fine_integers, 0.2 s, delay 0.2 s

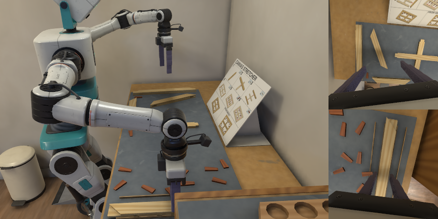R 318 -642 54, 0 0 -100, -23 -97 0, 48. L 500 80 230, 0 0 -100, 0 -100 0, 128. Base. Camera 162 -1144 613, 23 86 -45, 96 -27 -3
31759,-64211,5399,-31170,3668,17,4833,49978,8003,22986,31415,19,-3,12800,0,0,0

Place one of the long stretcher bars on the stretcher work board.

31760,-64219,4040,-31170,3665,23,4833,49982,8002,22984,31418,19,-11,12800,-25,0,-1
